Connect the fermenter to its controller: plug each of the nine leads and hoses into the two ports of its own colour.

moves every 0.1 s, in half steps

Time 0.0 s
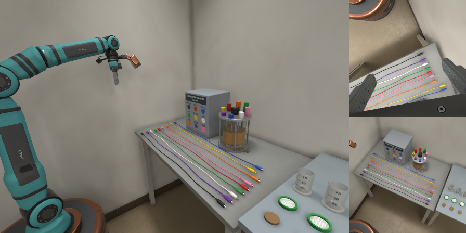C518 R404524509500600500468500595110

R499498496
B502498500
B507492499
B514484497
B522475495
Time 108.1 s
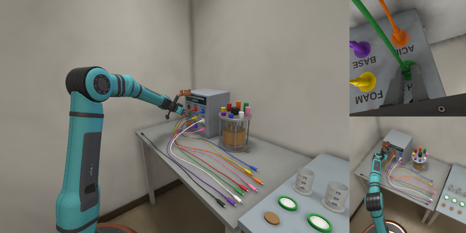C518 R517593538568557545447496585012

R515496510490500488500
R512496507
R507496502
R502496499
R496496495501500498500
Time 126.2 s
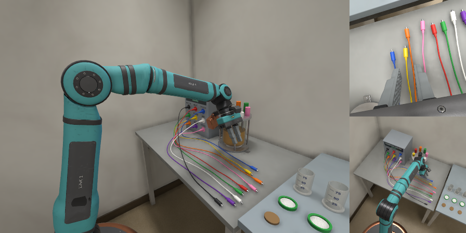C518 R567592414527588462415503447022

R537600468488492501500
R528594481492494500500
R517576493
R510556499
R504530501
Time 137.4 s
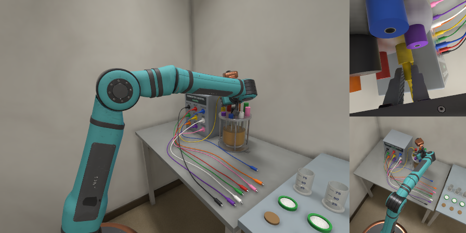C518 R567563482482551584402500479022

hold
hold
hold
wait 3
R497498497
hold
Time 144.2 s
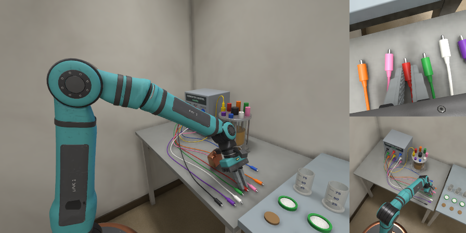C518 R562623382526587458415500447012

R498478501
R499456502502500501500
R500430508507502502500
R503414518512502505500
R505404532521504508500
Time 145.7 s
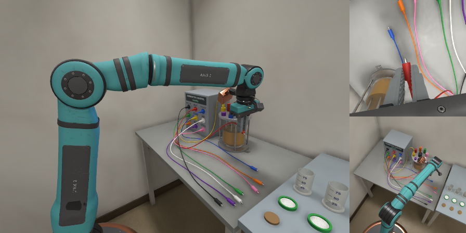C518 R569573414501599516409507460012

R522454602541508517500
R523460606542508517500
R523462608542508517500
R523462608542508517500
R525462607541508517500
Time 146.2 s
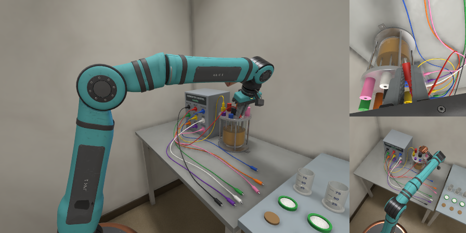C518 R574563438490588546406507468012

R525462607541508517500
R525462607542508517500
R524460610542508517500
R521460613542508517500
R510462620538508516500
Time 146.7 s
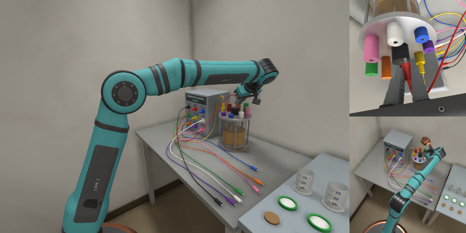C518 R580554462484568571403504475012

R498466621533506513500
R486470615526506511500
R481480599521504508500
R483500570514504506500
R490516543509502503500
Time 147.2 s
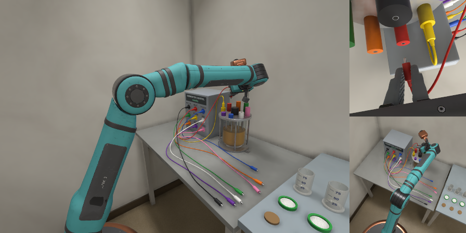C518 R579549486482551584402501478012

R495518518
hold
hold
hold
hold
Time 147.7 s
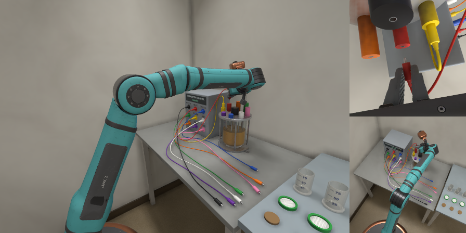C518 R578552489482550585402500479012

hold
hold
hold
R499506498
R497516497
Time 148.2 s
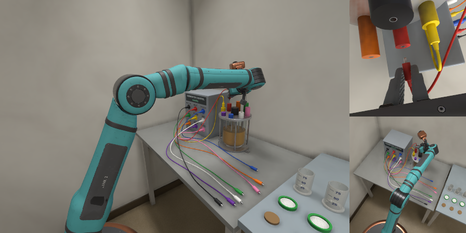C518 R578552489482550585402500479012

R497520497
R497516497
R499514498
R499514498
R499514498498504501500
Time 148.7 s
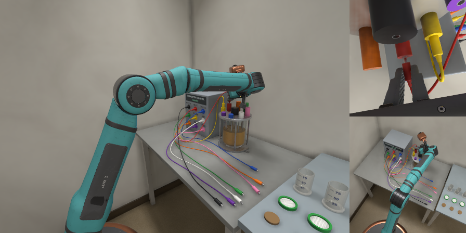C518 R578557489482550585402500479012

R498514499498508501500
R499516498496516499500
R499518498496522499500
R499518498494528500500
R499516498496528499500
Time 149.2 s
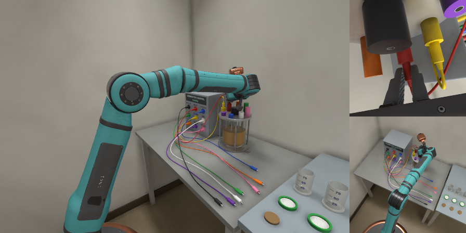C518 R578559489492551586400500491012

R498514499496520499500
hold
hold
hold
R498520501492490502500
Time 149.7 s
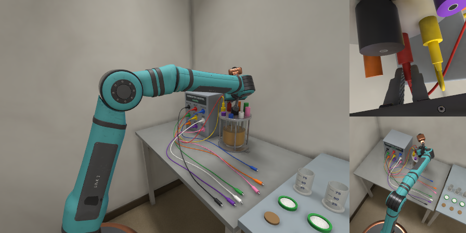C518 R578559489500550587400501500012

R498524501492480500500
R498524501492472500500
R498524501494470500500
R498524501492476500500
R498522501494484500500
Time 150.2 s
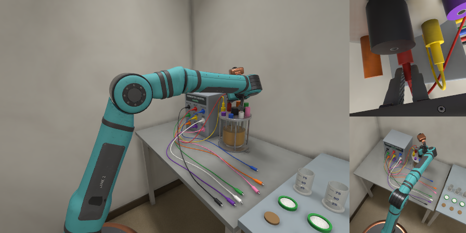C518 R578559489485550585401500483012

R498514501494492500500
R498506501496496499500
R498498501498496501500
R498492499502498501500
R498490499
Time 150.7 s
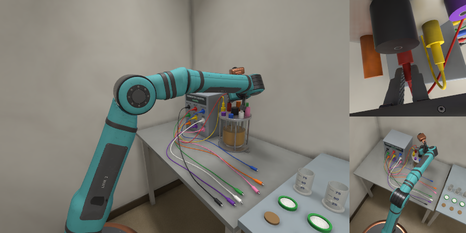C518 R578559489481551584402499479012

hold
hold
R498494499
R498498499502500499510
hold
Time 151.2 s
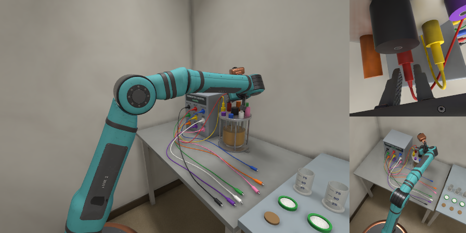C518 R578559489482551584402500479022

R498500499
hold
R499498498
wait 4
R499496496
hold
hold
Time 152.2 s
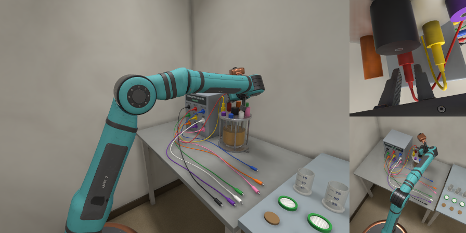C518 R578560489482550584402500479022

R501490477
R506484457
R511478432498500499500
R516480420495500497500
R519486403485498492500
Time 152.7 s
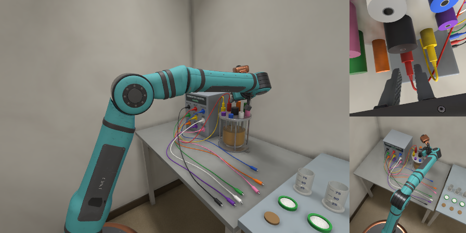C518 R581557477482552584402500479022

R518494391476496488500
R504504380467494487500
R485514377464494485500
R461520376464494485500
R445522378467494487500
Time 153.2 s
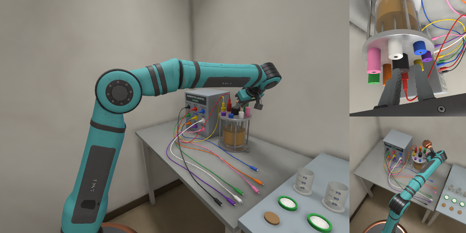C518 R580559454485570570403504475022

R438524381467494489500
R436526383469494488500
R436526383469494486500
R436524381469494486500
R436524381467494489500
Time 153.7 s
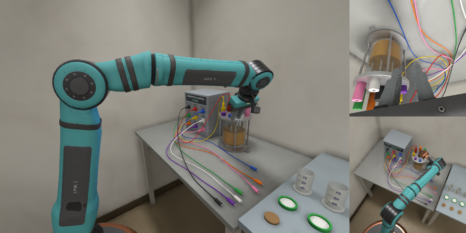C518 R564565425491587549405507469022

R436524381467494489500
R436524381467494489500
R436524381467494487500
R436526383467494487500
R439532385464494485500
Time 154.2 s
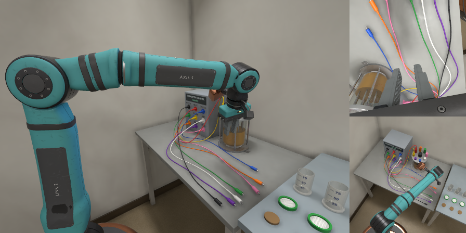C518 R550571399497597526408508463022

R443542392463492486500
R450552400460492485500
R458564414459492483500
R466570427459492483500
R475578443458492483500
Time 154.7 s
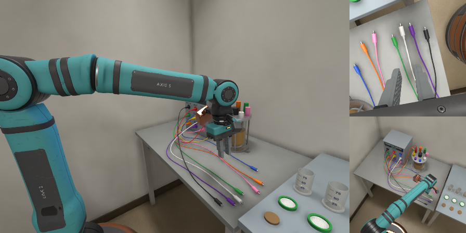C518 R540585378509600497411506455022

R483582455458492483500
R491588469459492483500
R494588479461492482500
R499584488464494484500
R500574492469494486500
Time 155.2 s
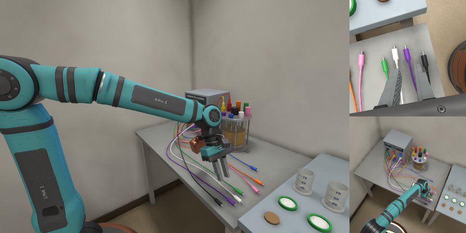C518 R539605372522592467414502449022

R501558496476494488500
R501542496481496493500
R499524498488498495500
hold
hold
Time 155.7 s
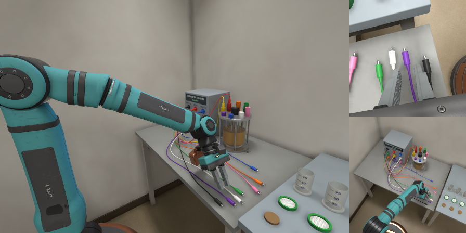C518 R539612372527586457415500447022

hold
hold
R499498498
hold
R499500498
hold
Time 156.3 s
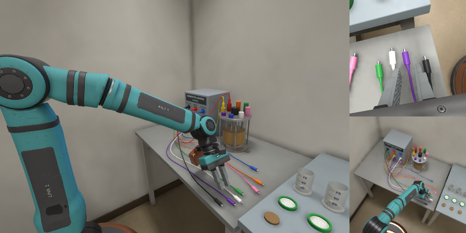C518 R539612372527587458415500447022

hold
hold
R505510490
R515524479
R519534473
R517534474
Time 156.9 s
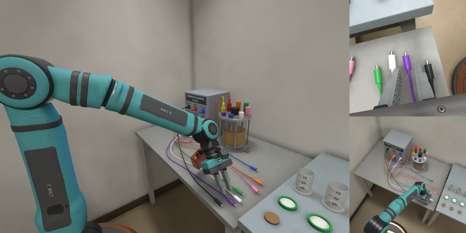C518 R542616369527587458415500447022

R511528482
R507524488500498500500
R504522493
R501522496
R499514498
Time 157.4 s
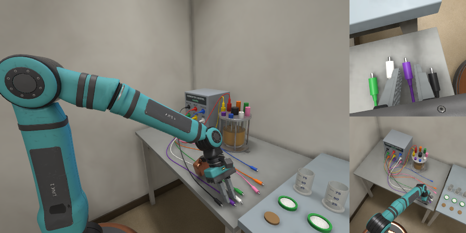C518 R544622366527587458416500446022

R499506498
hold
R498498499500500500478
hold
hold
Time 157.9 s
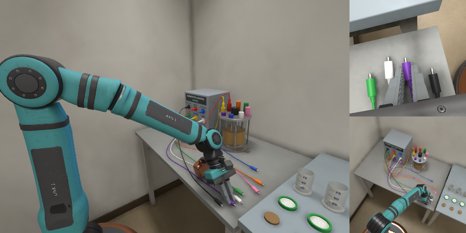C518 R543623366527587458416500446012

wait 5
R498496501
hold
hold
R500498500
hold
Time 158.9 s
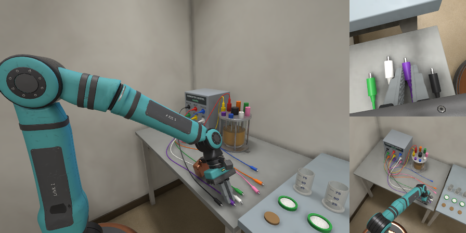C518 R543623366527587458416500446012

hold
R498478501502500499500
R499454502502502501500
R500428508507502502500
R503416518512502505500
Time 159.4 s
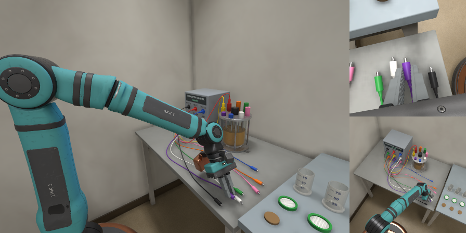C518 R544615367526588460415500447012

R508404533521504508500
R509396545531506514500
R512394555538508516500
R513394559541508517500
R515398564541508517500
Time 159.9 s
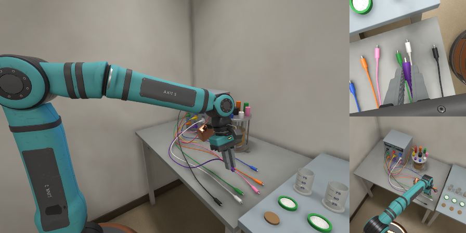C518 R546592378514597483412505452012

R516402568541508517500
R518412574541508517500
R521418577541508517500
R522428583541508517500
R524438589541508517500
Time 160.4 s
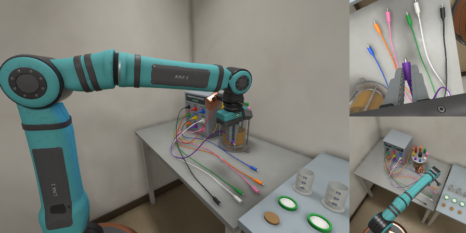C518 R551574395501599513409507459012

R526448596541508517500
R527454600542508517500
R530458604542508517500
R529462604542508517500
R531462606542508517500
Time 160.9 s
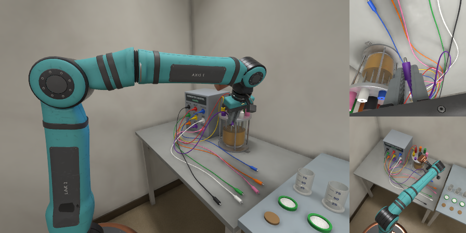C518 R558564418491590544406507467012

R531462606542508517500
R530460604542508517500
R530460604541508517500
R529462606541508517500
R525464612541508517500
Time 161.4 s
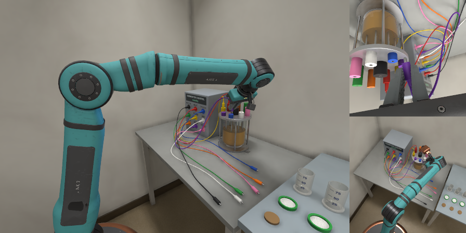C518 R565556439485572567404504474012

R512476619538508516500
R496488622534506515500
R486502615526506511500
R481512597521504508500
R484526565
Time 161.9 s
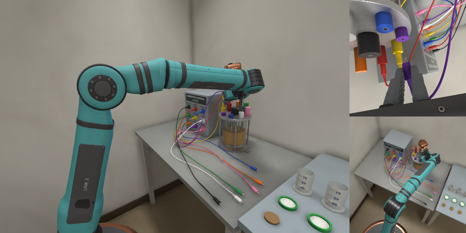C518 R565554466482552584402500478012

R492536536507502502500
R496528514
hold
hold
hold
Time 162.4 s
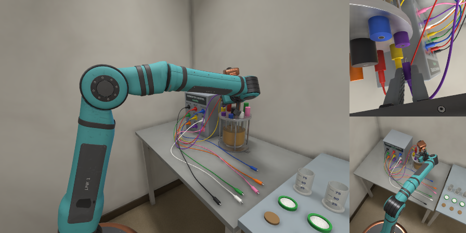C518 R564558470482550585402500479012

hold
hold
hold
R499498498
R499506498501500502500
R499516496
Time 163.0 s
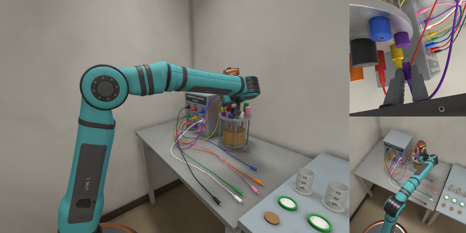C518 R564559470482550585402500479012

R499520496
R499518496
R498514499
R498514499
R498514499500504500500
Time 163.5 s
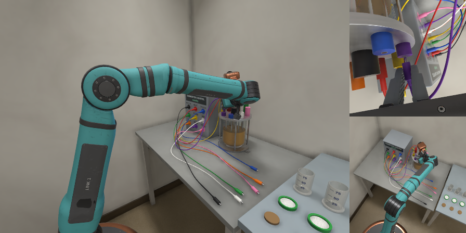C518 R564563469482550585402499479012

R499514498498508499500
R499516498498516499500
R500520500496522499500
R500522500494526500500
R500522500492526500500
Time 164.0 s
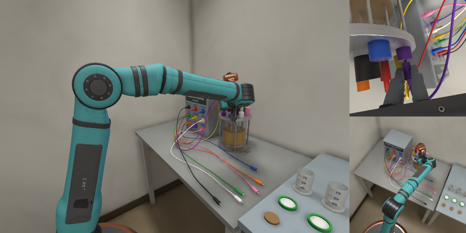C518 R564565469492549587400500491012

R500522500492520500500
hold
hold
hold
hold
R500518500494490500500
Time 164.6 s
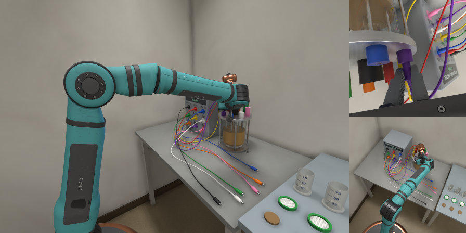C518 R564566469500550586400500500012

R500522500494482500500
R500524500494472500500
R500524500494470500500
R500522500494476500500
R500520500494484500500
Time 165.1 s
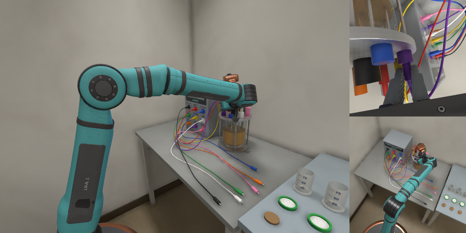C518 R564566469484550585402500482012

R500514500
R500504500496498499500
R500496500498500501500
R500490500502500499500
R499488498
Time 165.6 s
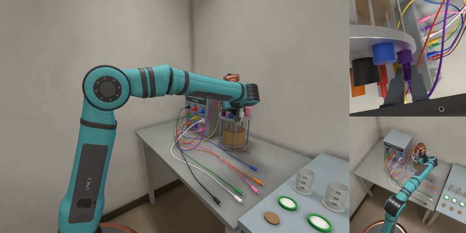C518 R564566469481551584402499479012

hold
hold
R499494498
R499498498502502499510
hold
hold
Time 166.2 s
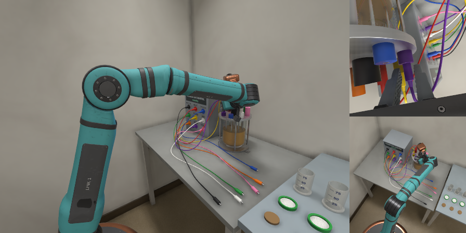C518 R564566469482550584402500479022

R499498498502500499500
hold
hold
hold
R502490479
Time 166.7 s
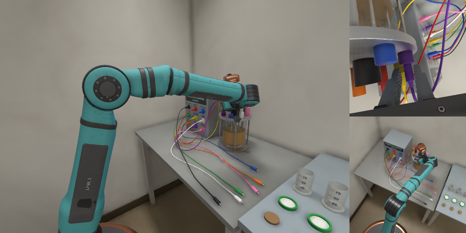C518 R565566469482550585402500479022

R506484457
R513480430498500499500
R517480416493498498500
R523488400483496492500
R522496391474494489500
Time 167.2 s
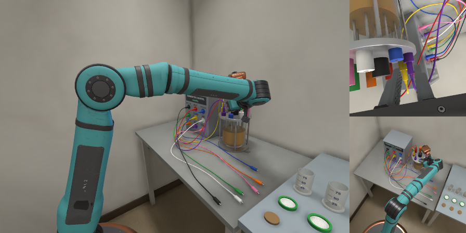C518 R568563452482555581403501478022

R520506392464492484500
R516512397459492483500
R511520409457490481500
R508522414457490481500
R505522419457490481500
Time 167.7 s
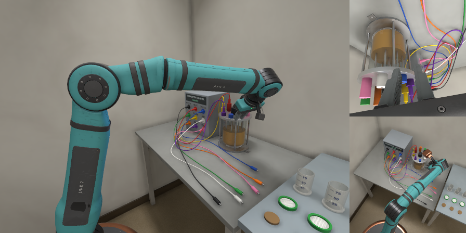C518 R571567431486579559405506470022

R505520419457492481500
R506520421457492481500
R508522421459492481500
R507526425459490481500
R506530429457490481500
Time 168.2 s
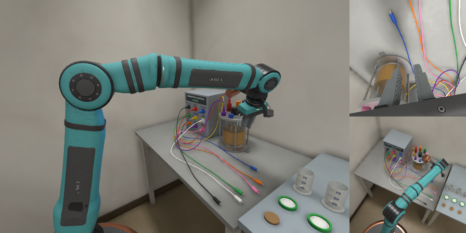C518 R573573413495595531408508461022

R504538436457490481500
R506544442457492481500
R506554448459492481500
R505560455459492481500
R506570463457490481500
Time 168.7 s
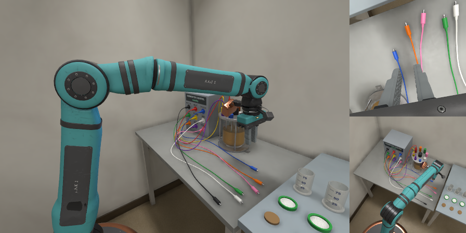C518 R574585401508600499412506453022

R506574469457490481500
R504582478459492481500
R503586482461492480500
R502586487463492482500
R502578491466492485500
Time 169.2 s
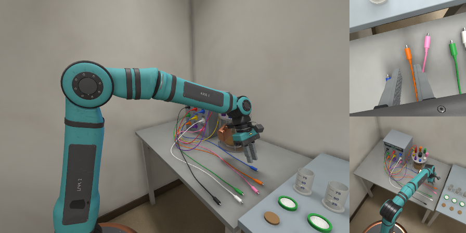C518 R576604396523592469416502446022

R501562496473494487500
R499544496481496491500
R499524496490498495500
hold
R499500498
